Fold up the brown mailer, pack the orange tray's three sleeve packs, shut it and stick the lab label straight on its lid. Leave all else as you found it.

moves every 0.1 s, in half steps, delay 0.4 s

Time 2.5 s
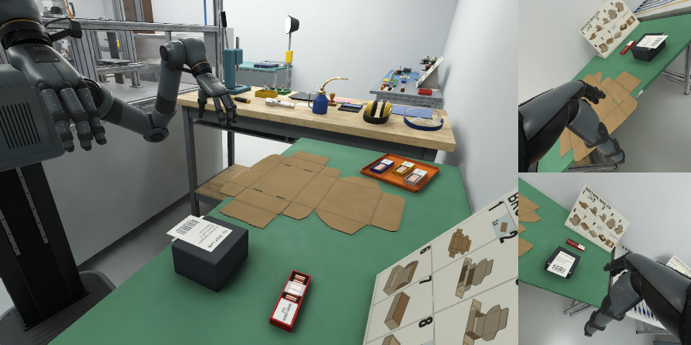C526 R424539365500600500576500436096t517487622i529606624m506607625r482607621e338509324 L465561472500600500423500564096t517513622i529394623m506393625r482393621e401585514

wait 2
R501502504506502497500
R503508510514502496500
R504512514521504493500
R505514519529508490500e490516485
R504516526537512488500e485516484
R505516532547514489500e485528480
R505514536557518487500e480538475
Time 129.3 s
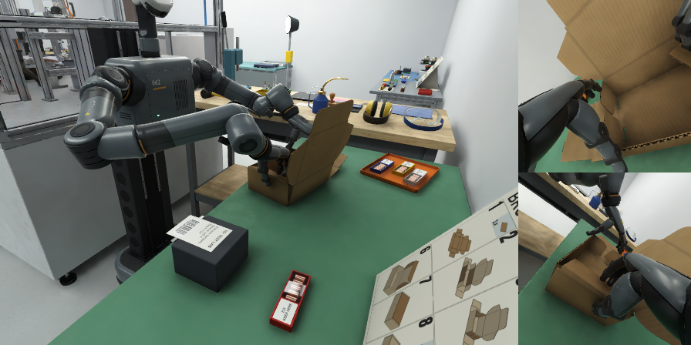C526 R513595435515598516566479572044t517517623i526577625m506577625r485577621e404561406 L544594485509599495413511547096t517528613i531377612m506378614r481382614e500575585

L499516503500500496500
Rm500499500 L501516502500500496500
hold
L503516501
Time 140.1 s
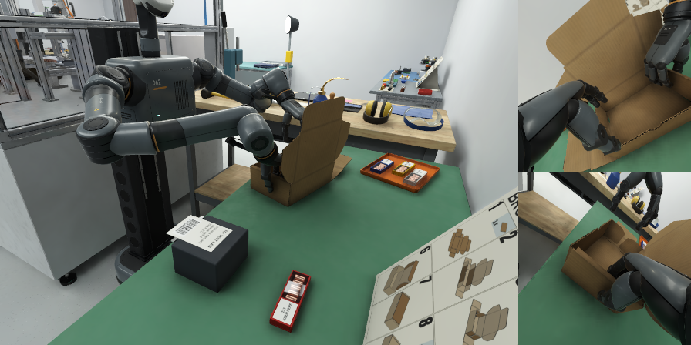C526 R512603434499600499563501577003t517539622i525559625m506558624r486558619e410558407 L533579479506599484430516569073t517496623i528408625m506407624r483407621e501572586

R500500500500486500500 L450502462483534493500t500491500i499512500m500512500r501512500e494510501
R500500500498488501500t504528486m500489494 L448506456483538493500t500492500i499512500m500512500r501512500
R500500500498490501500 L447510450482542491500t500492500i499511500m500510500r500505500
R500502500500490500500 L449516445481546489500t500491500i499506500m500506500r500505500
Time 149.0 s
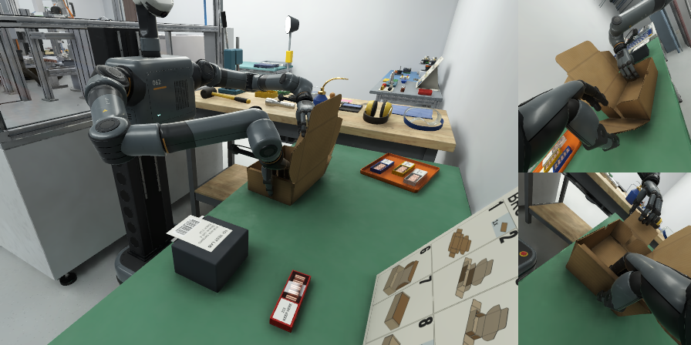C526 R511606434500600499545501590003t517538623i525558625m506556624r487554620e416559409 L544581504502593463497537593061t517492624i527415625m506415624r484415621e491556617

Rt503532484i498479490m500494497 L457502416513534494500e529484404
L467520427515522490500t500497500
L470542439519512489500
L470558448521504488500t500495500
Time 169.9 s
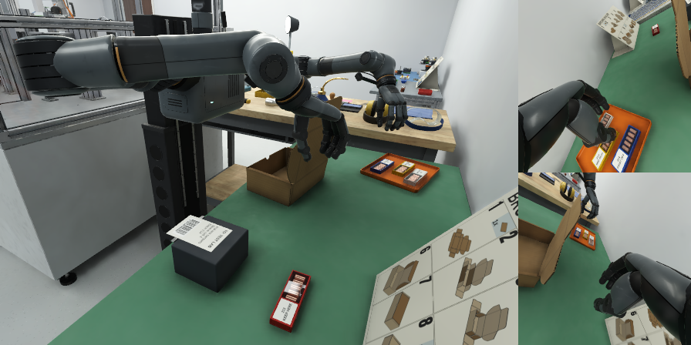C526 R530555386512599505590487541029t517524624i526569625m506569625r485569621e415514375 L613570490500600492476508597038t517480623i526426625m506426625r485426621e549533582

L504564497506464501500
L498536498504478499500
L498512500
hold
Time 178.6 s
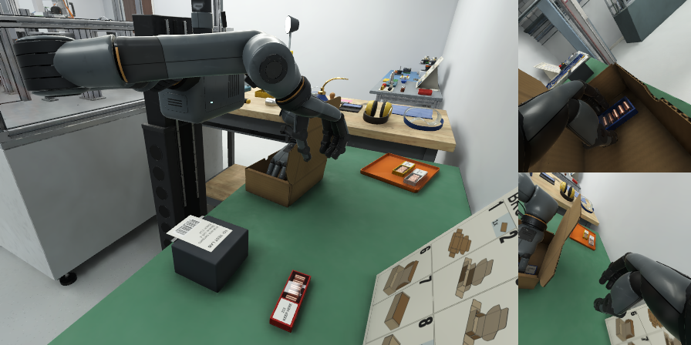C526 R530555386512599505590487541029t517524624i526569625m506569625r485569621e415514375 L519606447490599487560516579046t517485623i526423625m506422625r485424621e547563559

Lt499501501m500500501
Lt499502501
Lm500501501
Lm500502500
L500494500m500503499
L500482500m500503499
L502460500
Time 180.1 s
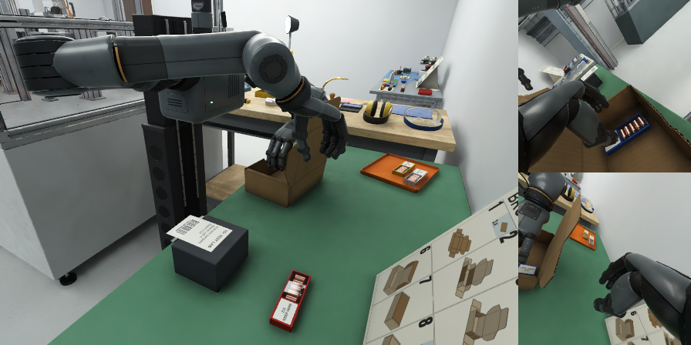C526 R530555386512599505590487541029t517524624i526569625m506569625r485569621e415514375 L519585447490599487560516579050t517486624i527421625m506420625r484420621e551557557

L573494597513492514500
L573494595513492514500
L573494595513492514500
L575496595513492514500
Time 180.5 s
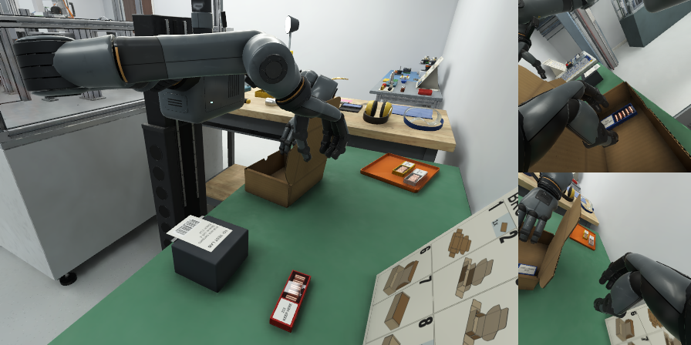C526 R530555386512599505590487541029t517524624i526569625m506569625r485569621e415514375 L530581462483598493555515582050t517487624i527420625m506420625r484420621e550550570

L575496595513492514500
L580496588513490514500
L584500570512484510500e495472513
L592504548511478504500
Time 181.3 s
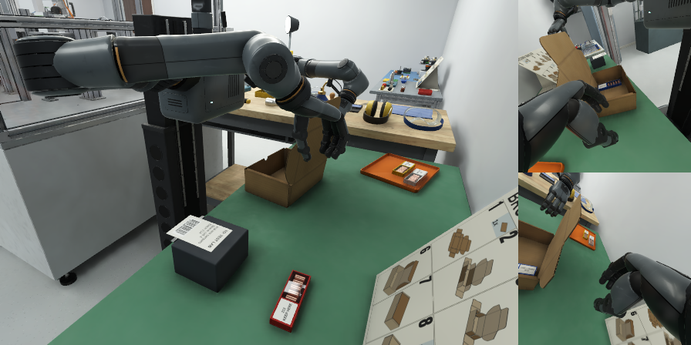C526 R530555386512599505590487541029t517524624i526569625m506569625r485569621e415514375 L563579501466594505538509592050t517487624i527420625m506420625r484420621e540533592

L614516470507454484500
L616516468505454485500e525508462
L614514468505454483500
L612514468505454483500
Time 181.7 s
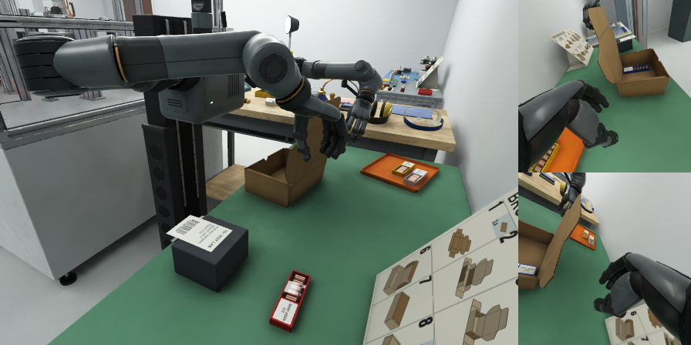C526 R530555386512599505590487541029t517524624i526569625m506569625r485569621e415514375 L586581501470595500511503599050t517487624i527420625m506420625r484420621e544535588

L612516468505454483500
L606522468507452482500
L596530470508450482500
L573540477508452482500
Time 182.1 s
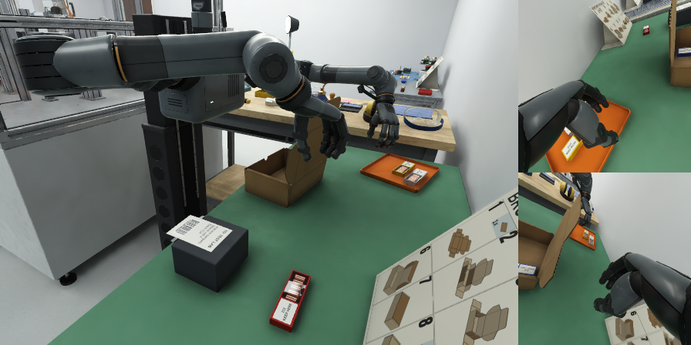C526 R530555386512599505590487541029t517524624i526569625m506569625r485569621e415514375 L612584494481598496476499597050t517487624i527420625m506420625r484420621e550537579

L540548486509458484500
L515540493508470488500
L504522497
L500506498501498496500
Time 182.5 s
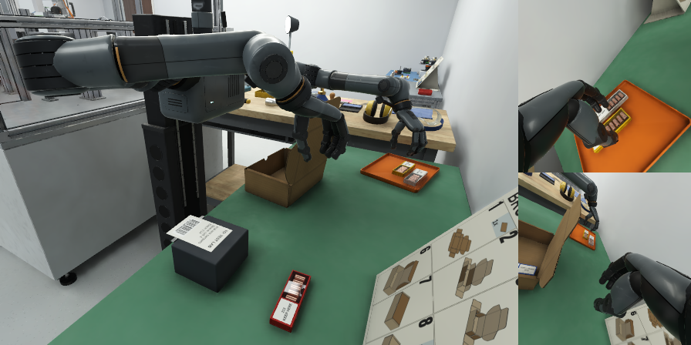C526 R530555386512599505590487541029t517524624i526569625m506569625r485569621e415514375 L634589488493600497443499582050t517487624i527420625m506420625r484420621e555540567

hold
hold
L501522504
L504542509500502500500
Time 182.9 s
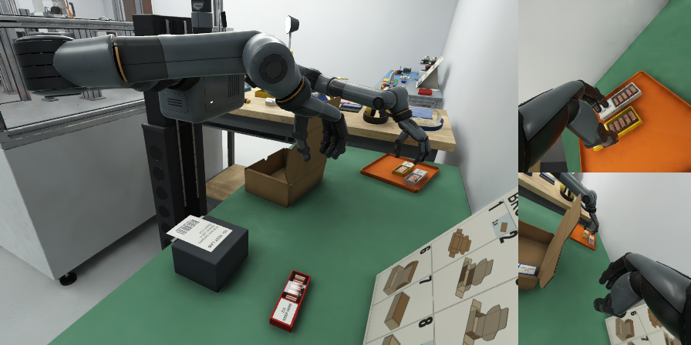C526 R530555386512599505590487541029t517524624i526569625m506569625r485569621e415514375 L638596487499600500429499571050t517487624i527420625m506420625r484420621e555543564

L504542507
L501532504
L496524501e496504503
L493528506e498504502
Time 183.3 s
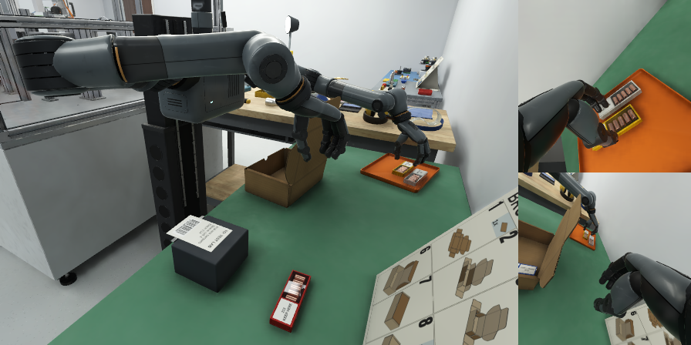C526 R530555386512599505590487541029t517524624i526569625m506569625r485569621e415514375 L638599487500600501429499571050t517487624i527420625m506420625r484420621e555544564

L493532506e496506503
L495534505t500497499i500503500m500503500r500503500
Lt500491499i499509500m500508500r501508500
Lt500488500i499512501m500512500r501512500
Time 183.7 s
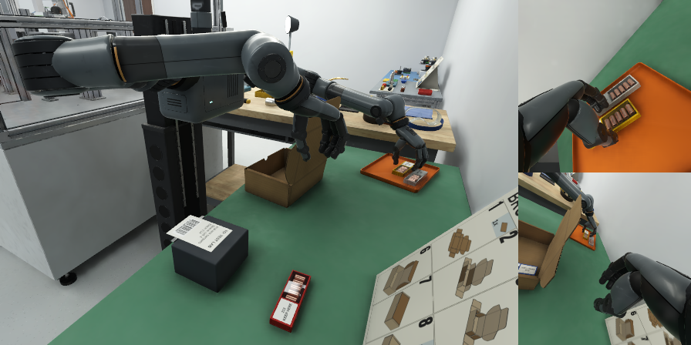C526 R530555386512599505590487541029t517524624i526569625m506569625r485569621e415514375 L639603488501600499430502571050t517487624i527420625m506420625r484420621e554546564

Li499512500m500505500r500505500
Lt500501500i500499500m500502500r500505500
Lt500495499i500502499m500502499r500499500
Lt501490498i500503499r500501500
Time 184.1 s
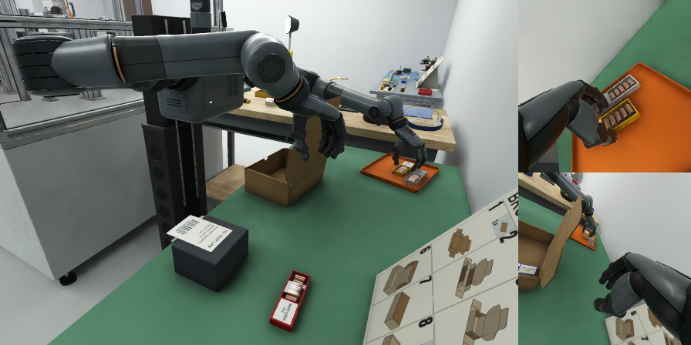C526 R529555386512599505590487541029t517524624i526569625m506569625r485569621e415514375 L639603488502600497430504571041t517481623i526423624m506425625r485425621e554546565

Lt501489498i500505499m500503499
Lt501489498i500506499m500504499
L496514503t501488498i499507499m500505499
Lt501487498
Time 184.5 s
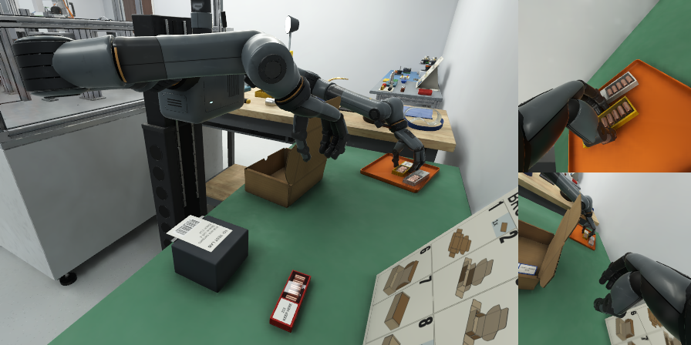C526 R530555386512599505590487541029t517524624i526569625m506569625r485569621e415514375 L638605488501600499430501572037t517481624i526427625m506427625r485428621e554547564

L496506503
L498496502
L498478502
L500456502
L500438500
L498436498
L500460500
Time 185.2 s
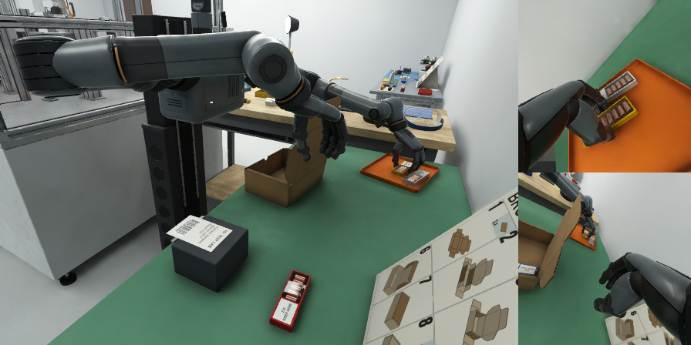C526 R530555386512599505590487541029t517524624i526569625m506569625r485569621e415514375 L638605489500600500430500571035t517479624i526427625m506427624r485428621e554546564

L500488500
Lt501487497r500502499
hold
L498494500498502500500
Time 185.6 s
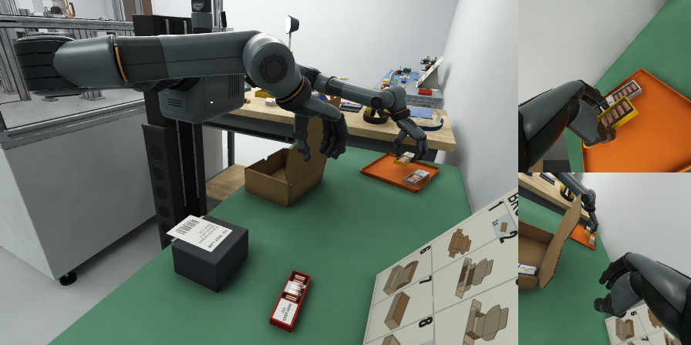C526 R530555386512599505590487541029t517524624i526569625m506569625r485569621e415514375 L638594489500600500430500571035t517479624i526427625m506428624r485428621e555542566

L492474502495510505500
L481456506492520510500
L452456514490528512500
L421468521491532514500
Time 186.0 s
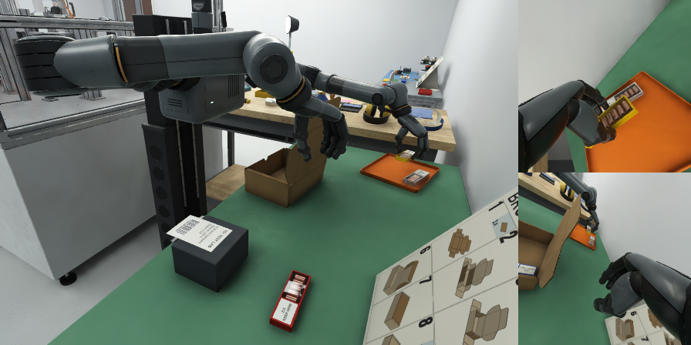C526 R530555386512599505590487541029t517524624i526569625m506569625r485569621e415514375 L638592489500600500430500571035t517479624i526427625m506427625r485430620e555541566

L401480525493532516500
L391486525495534515500e466480562
L387492526495534513500e466472560
L387494526495532513500
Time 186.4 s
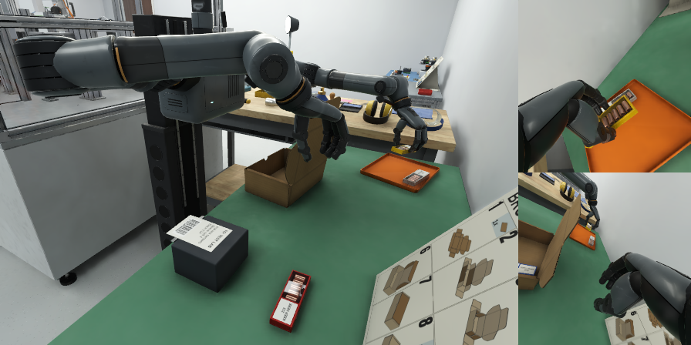C526 R530555386512599505590487541029t517524624i526569625m506569625r485569621e415514375 L632585490494600495440500580035t517479623i526427625m506427625r485430620e554538570

L387494526497532513500
L387494526497532515500
L385494526495532515500
L386494524495532513500
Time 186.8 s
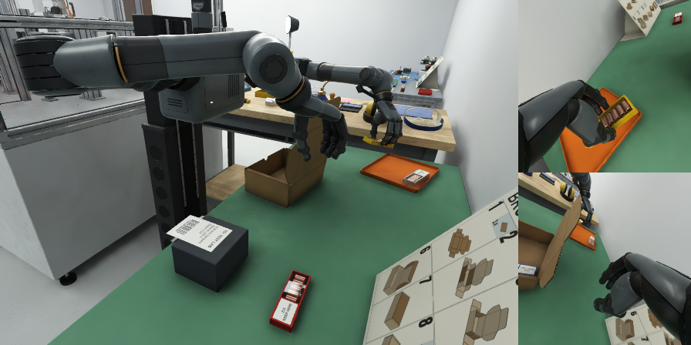C526 R530555386512599505590487541029t517524624i526569625m506569625r485569621e415514375 L609582495483598494462499593035t517479623i526427625m506427625r485430620e547534584

L392496512496534511500
L395496497495534507500
L401498476494532501500e493494508
L409500454495532495500e509512494
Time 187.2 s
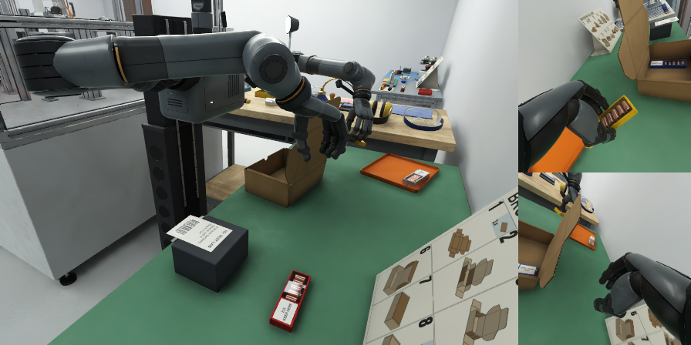C526 R530555386512599505590487541029t517524624i526569625m506569625r485569621e415514375 L584580500474596496486500599035t517479623i526427625m506427625r485430620e539527595

L419502433494532489500e525542474
L426504417493532485500e537554462
L426504409490532484500
L427502407490532482500
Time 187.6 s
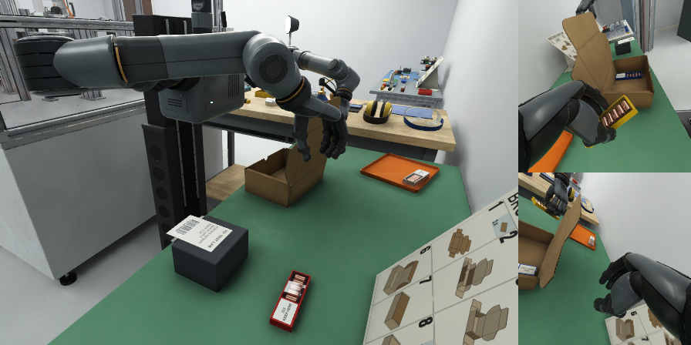C526 R530555386512599505590487541029t517524624i526569625m506569625r485569621e415515375 L561579500470595499510504599035t517479623i526427625m506427625r485430620e535524598

L427504407490530482500
L430504408490530482500
L439502421490526484500
L450502439493520487500
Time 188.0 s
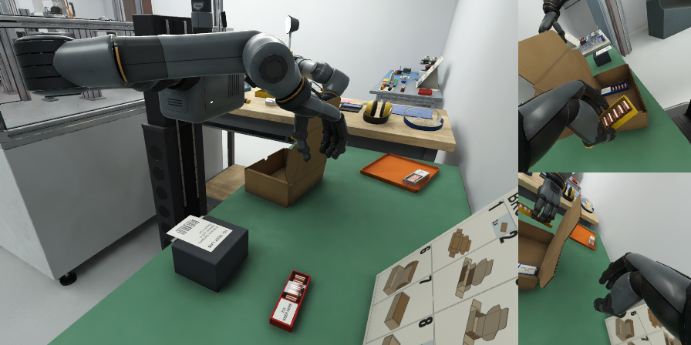C526 R530555386512599505590487541029t517524624i526569625m506569625r485569621e415514375 L544580483480598501535506594035t517479623i526427625m506427625r485430620e542534590

L473502467496512493500
hold
hold
L500498502498498500500
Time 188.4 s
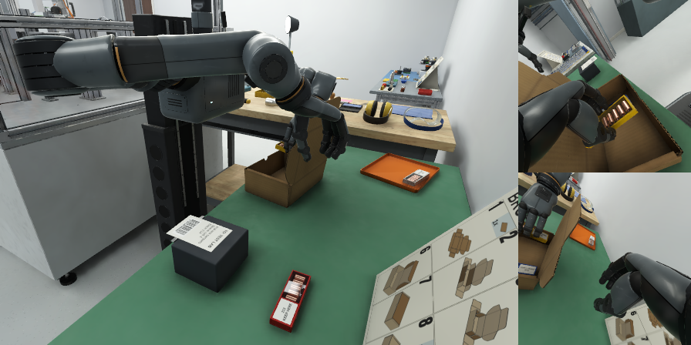C526 R530555386512599505590487541029t517524624i526569625m506569625r485569621e415514375 L530581463494600498556506583035t517479623i526427625m506427625r485430620e551546571

hold
L500500500
L500504500
L500528498t502487497i499508498m500505499
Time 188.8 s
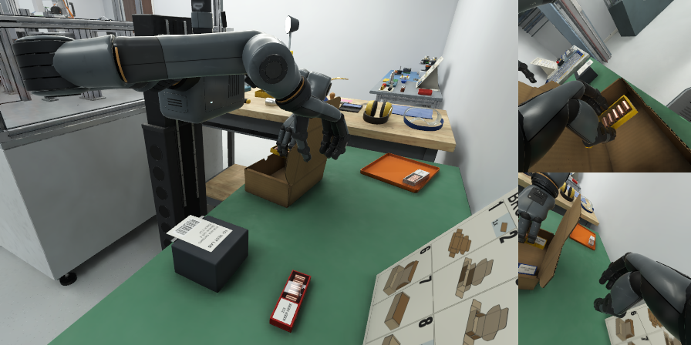C526 R530555386512599505590487541029t517524624i526569625m506569625r485569621e415514375 L527582458497600497560505580035t517479623i526427625m506427625r485430620e553548565

L499554494
L499570496
L500574498
L498568500
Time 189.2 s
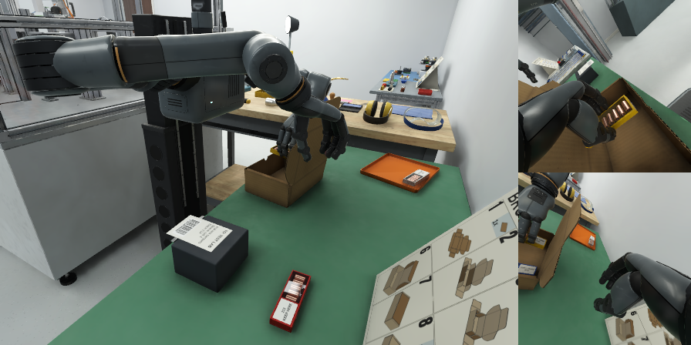C526 R530555386512599505590487541029t517524624i526569625m506569625r485569621e415514375 L527582458497600496560505580035t517479623i526427625m506427625r485430620e553548566

L498558500
L500540502
L498524500t502490498i499506499m500504499
L500512500t500497500i500502500m500501500
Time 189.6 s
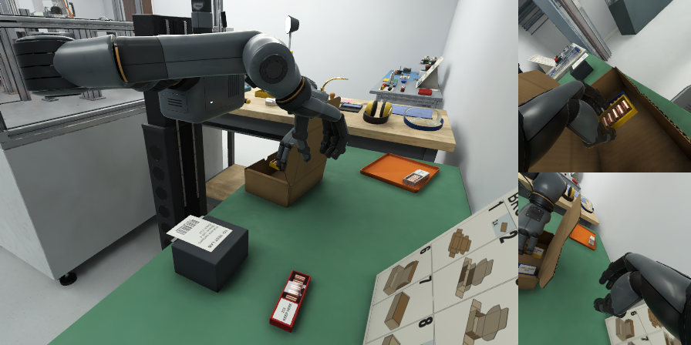C526 R530555386512599505590487541029t517524624i526569625m506569625r485569621e415514375 L527596457496600496560505580035t517479623i526427624m506427625r485431620e550554566

Lt499500500i500499500m500499500r500499501
Lt499501500i500499500m500498500r500498501
Lt500501500i500498500m500498500r500497501
Lt500502500i500498500m500497500r500496500
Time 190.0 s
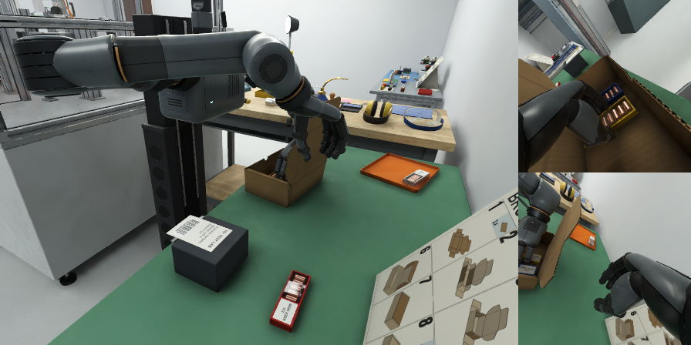C526 R530555386512599505590487541029t517524624i526569625m506569625r485569621e415514375 L526605457497600496560505580035t518479623i526427624m506427625r485431620e548557566

Lt500503500i500497500m500496500r500495500
Lm500496500r500496500
Li500499500m500496500
Lr500500501
Lr500501500
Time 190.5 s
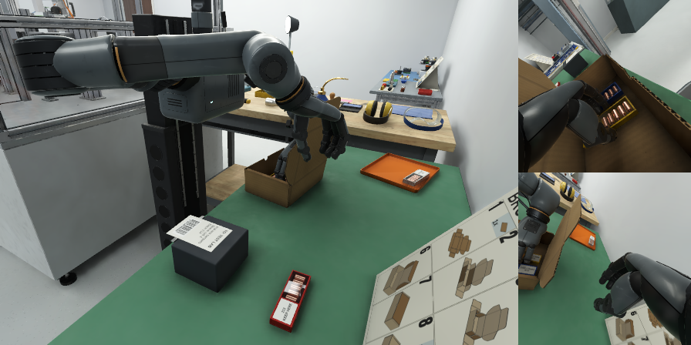C526 R530555386512599505590487541029t517524624i526569625m506569625r485569621e415514375 L526606458497600496560505580040t517482623i526425625m506426625r485428620e548558566

hold
hold
hold
L500486500m500501501
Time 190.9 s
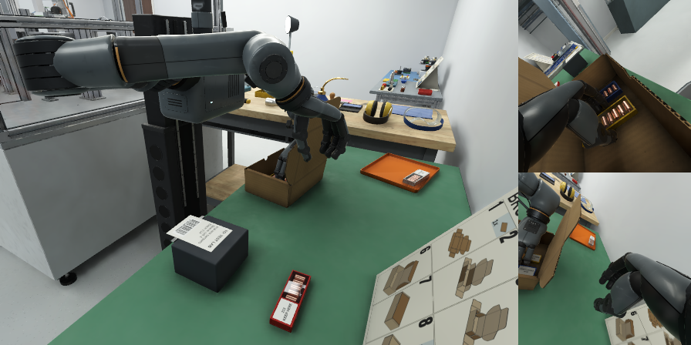C526 R530555386512599505590487541029t517524624i526569625m506569625r485569621e415514375 L526606458497600496560505580045t517484623i526423625m506421624r485425620e548558566

L500468500m500501500
L500446500r500497500
L502428502t500502500i500498500m500498500r500495501
L500414502i500497500m500498500r500495501
L503410504
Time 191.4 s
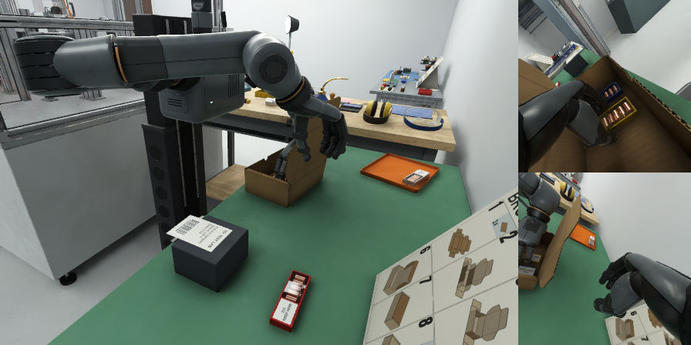C526 R530555386512599505590487541029t517524624i526569625m506569625r485569621e415514375 L526604458497600496560505580046t517484623i526423625m506421625r485426620e548557566

L519440525503492505500
L539476549506484511500t500501500
L556492574508478517500
L565494588508472519500
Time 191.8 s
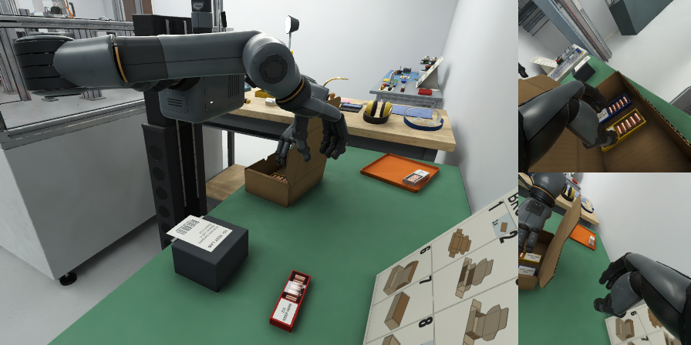C526 R530555386512599505590487541029t517524624i526569625m506569625r485569621e415514375 L526588458497600496560505580049t517485623i526421625m506420625r485421621e551552566

L568494592508472519500e460438584
L570492592510472518500e460434572
L570492590510472518500
L571494587510472518500
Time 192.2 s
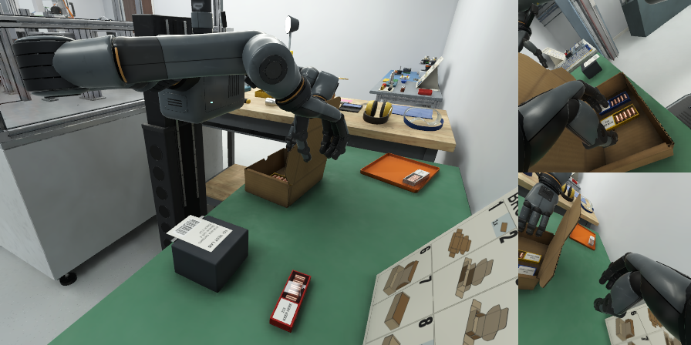C526 R530555386512599505590487541029t517524624i526569625m506569625r485569621e415514375 L536581470488599499548507587050t517486623i527420625m506420625r484420621e549544576

L576496572509472514500
L581498555508470511500
L585502527508470507500
L591506504506472501500
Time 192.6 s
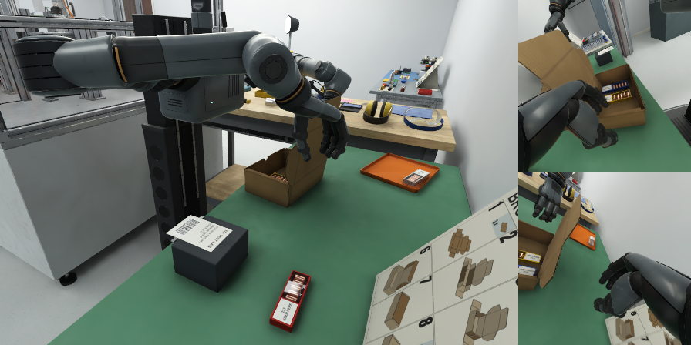C526 R530555386512599505590487541029t517524624i526569625m506569625r485569621e415514375 L550579490475597501527506596050t517486623i527420625m506420625r484420621e539530593

L598510480507472494500
L602512462506472491500
L603512454504472489500e541532451
L602512452503470487500e540526447
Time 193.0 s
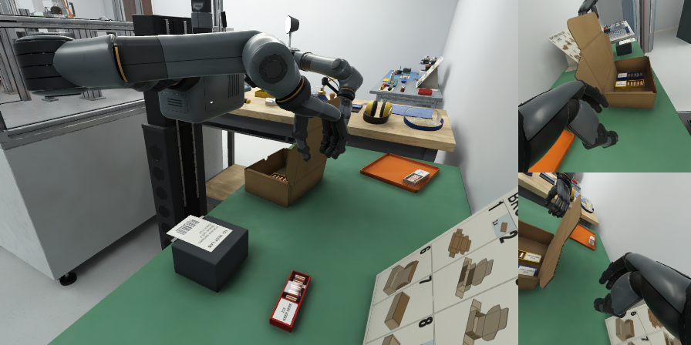C526 R530555386512599505590487541029t517524624i526569625m506569625r485569621e415514375 L568579500468595499504503600050t517486623i527420625m506420625r484420621e536525597

L602512450505470487500e539522443
L600512451505470487500
L602512452505470485500
L602512452503472485500
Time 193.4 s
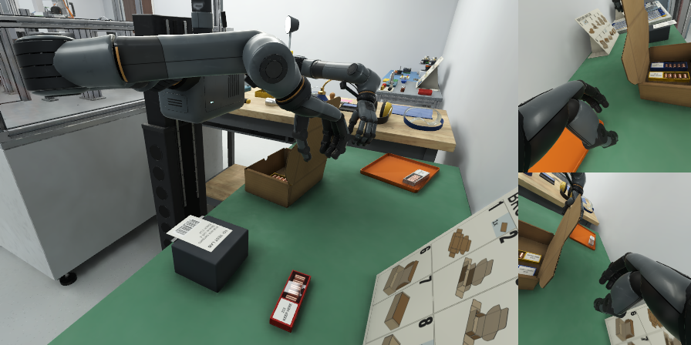C526 R530555386512599505590487541029t517524624i526569625m506569625r485569621e415514375 L591581492473596496483499599050t517486623i527420625m506420625r484420621e544533588

L602512452503472487500
L600516452505470487500
L593522454507470484500
L579530459507470482500
